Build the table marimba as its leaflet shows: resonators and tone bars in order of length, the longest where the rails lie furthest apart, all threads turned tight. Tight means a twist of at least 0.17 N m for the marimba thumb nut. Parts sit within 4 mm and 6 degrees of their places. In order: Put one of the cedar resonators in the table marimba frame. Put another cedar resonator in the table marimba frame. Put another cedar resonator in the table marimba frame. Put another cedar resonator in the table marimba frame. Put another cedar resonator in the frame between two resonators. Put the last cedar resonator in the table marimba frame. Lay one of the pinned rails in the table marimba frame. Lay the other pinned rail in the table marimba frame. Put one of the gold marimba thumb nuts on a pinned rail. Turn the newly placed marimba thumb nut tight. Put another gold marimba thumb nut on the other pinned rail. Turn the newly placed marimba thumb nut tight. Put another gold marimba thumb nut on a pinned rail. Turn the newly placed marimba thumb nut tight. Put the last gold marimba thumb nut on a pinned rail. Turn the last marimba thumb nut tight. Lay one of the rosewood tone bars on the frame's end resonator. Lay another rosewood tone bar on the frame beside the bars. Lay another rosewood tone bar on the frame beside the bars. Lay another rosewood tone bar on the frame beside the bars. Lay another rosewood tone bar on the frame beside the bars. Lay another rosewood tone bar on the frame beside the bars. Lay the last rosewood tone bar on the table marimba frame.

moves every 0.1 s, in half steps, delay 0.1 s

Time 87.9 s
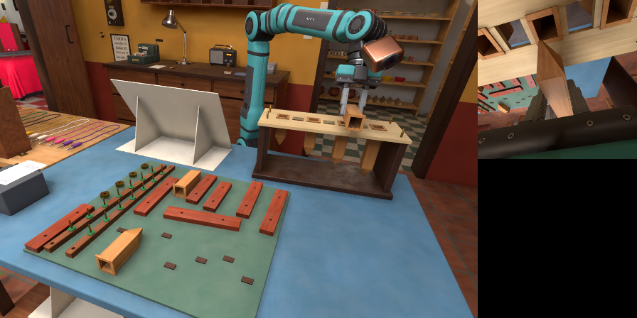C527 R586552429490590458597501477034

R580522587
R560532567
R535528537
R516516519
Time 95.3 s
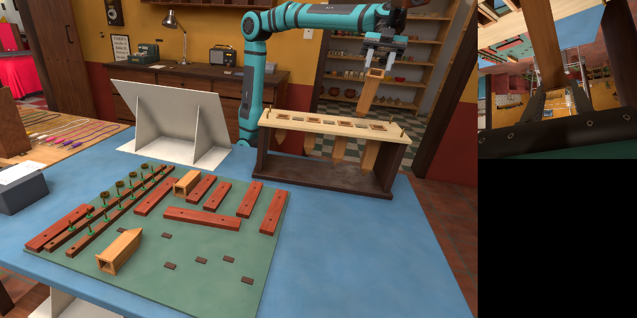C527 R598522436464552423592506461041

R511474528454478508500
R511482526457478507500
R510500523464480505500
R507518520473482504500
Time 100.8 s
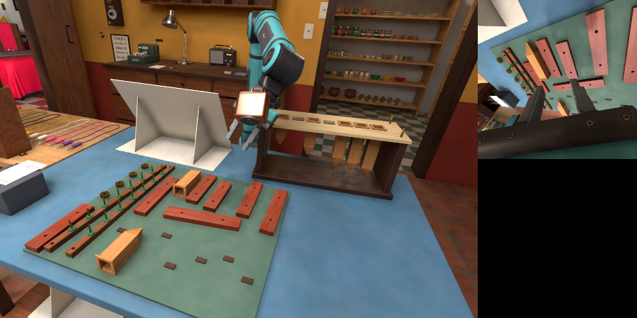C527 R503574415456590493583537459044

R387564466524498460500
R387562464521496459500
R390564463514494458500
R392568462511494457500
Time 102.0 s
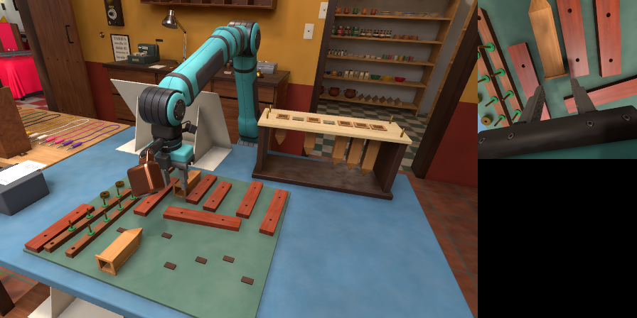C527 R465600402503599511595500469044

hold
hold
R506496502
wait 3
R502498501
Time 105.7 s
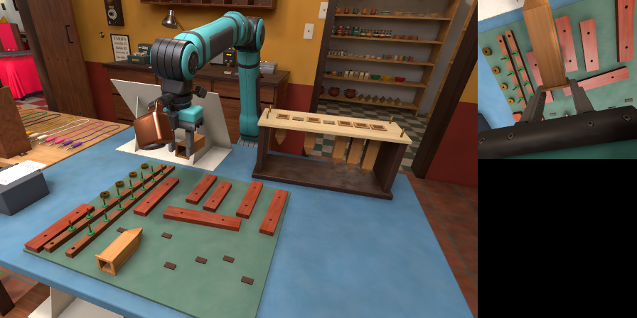C527 R470573406496600508594507468041

R570382534480510533500
R579386535475510535500
R584392537471508536500
R589398537469508535500
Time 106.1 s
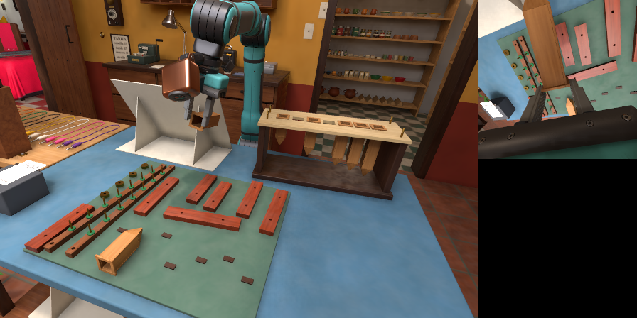C527 R480553410478598500590520461041

R590406538465506534500
R595412537463504533500
R599420539460502530500
R600426540459500527500
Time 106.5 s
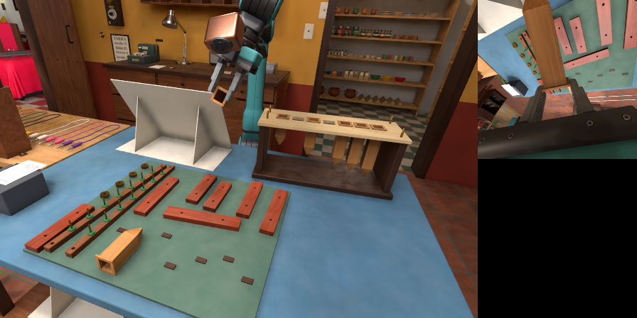C527 R495538416459590483583530453041

R602434540456498524500
R604440541456494524500
R606448542456492519500
R608454543455488517500
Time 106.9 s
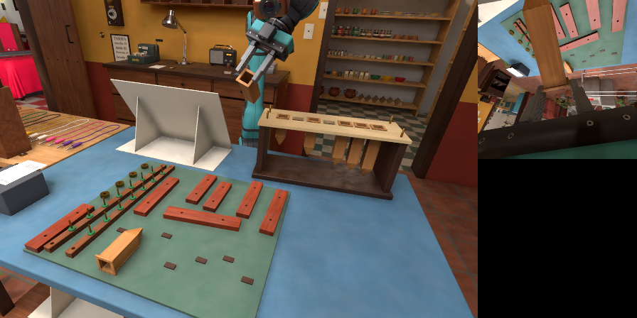C527 R512527422446576463579530447041

R610462543454486512500
R612468544454482512500
R612476544456480508500
R613482545457476507500
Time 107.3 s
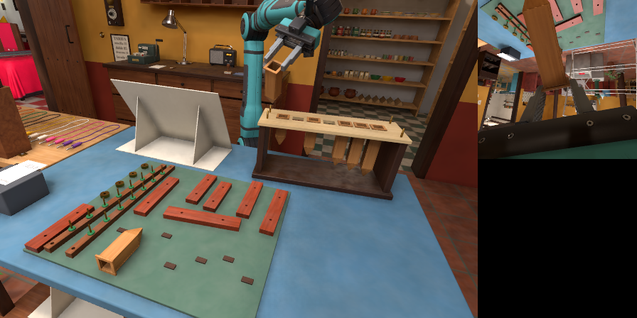C527 R529520429443558442580524445041

R613490545458474503500
R615496545459472501500
R617504546462468498500
R619508547463466496500
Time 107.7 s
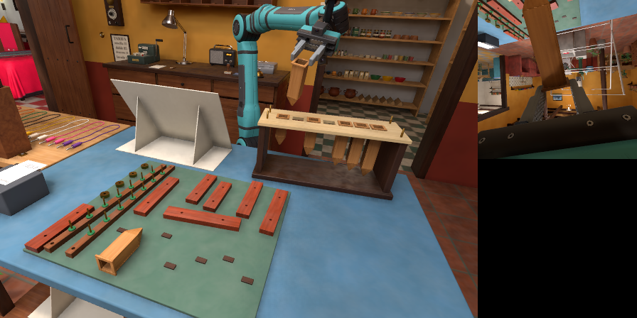C527 R548518436450540423586514452041

R621518548465464495500
R617526546467464496500
R599540539474468496500
R576546530483474495500
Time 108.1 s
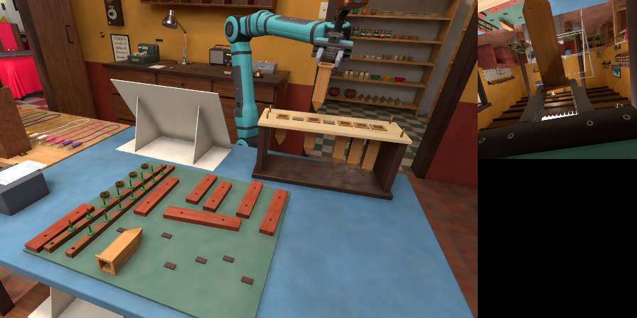C527 R568520443467523408594504467041

R544538519491484496500
hold
hold
hold
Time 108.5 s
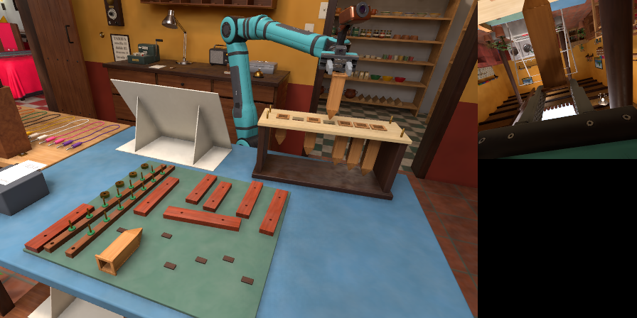C527 R577526447478516404597500478041

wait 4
R497498501
hold
hold
hold
R501520503
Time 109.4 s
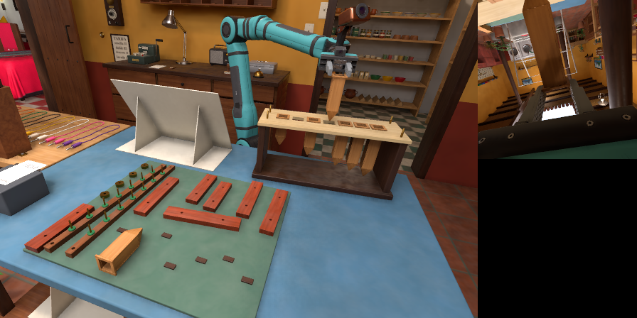C527 R577527447478516404598500478041

R501544503
R501566503
R499578502
R499586504
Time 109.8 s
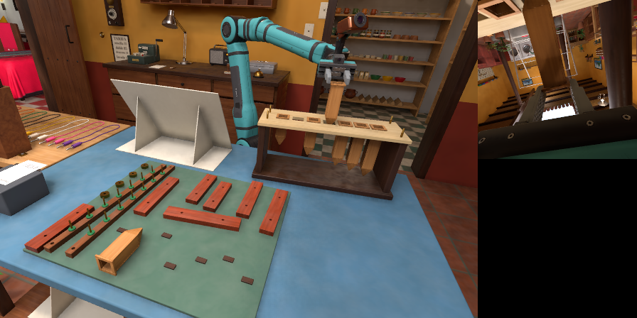C527 R577534447478516404598500478041

R499596504
R499600502
R499600502
R499584502
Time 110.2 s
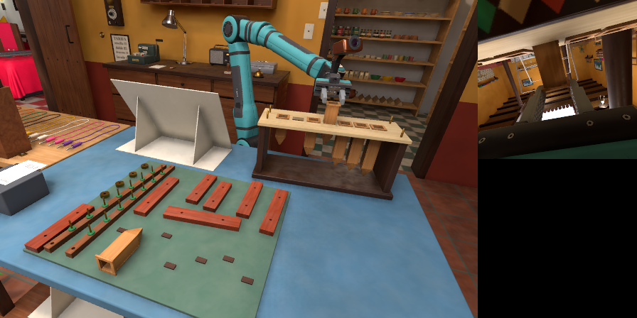C527 R577549447478516404598500478041

R499566502
R499538502
R499518502
hold
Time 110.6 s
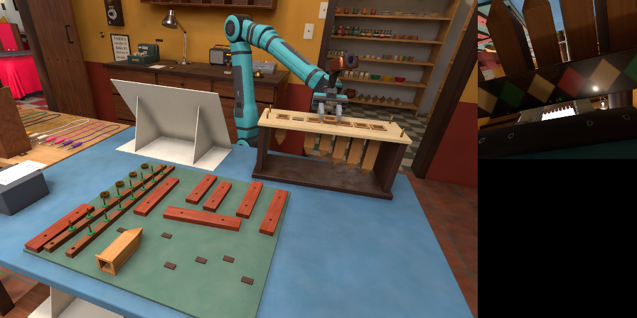C527 R577560447478516404598500478041

hold
hold
R499498502500500500510
R499498502500500500507
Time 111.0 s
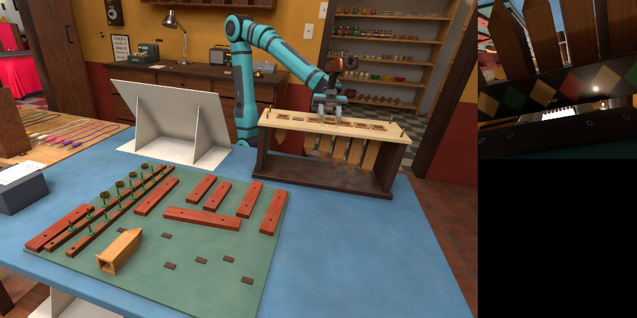C527 R577560447478516404598500478043

R499494502
R497472501
R493444497500502500500
R474416485506510502500
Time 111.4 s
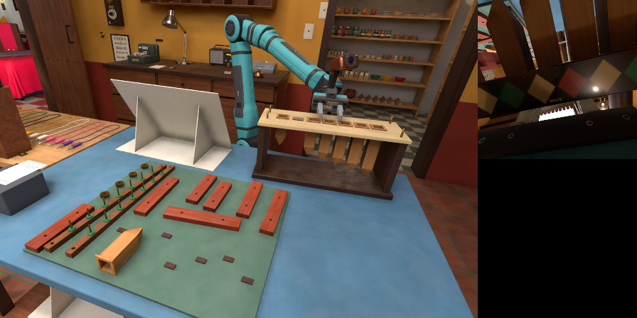C527 R577559446478516404598500478048

R450406469511518504495
R423422450519526507500
R400448437525532508500
R389476428529534507500
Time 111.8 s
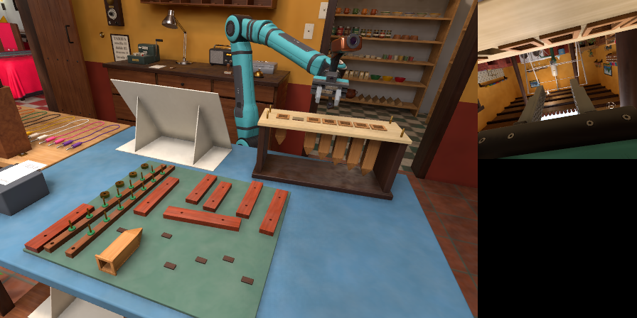C527 R569545441468522408595504469043

R384494424532536506500
R383506421535534505500
R383514421535532503500
R382522423538530502500
